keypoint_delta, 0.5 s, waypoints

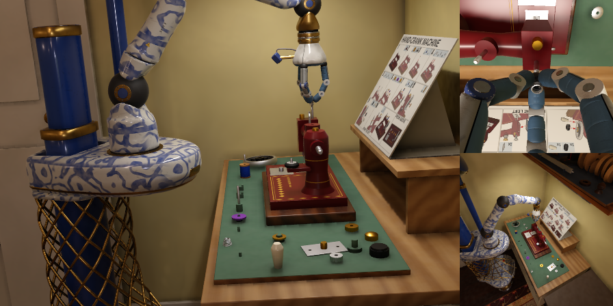R 211 216 1519, 0 100 0, 52 0 86, 7, tips 0 -11 147, 10 5 147, -10 6 147. Base. Camera 482, -2 23 97, 100 7 0

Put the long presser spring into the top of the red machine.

R500513500504501506497501494t500509496i487493492m513494493 B500500500
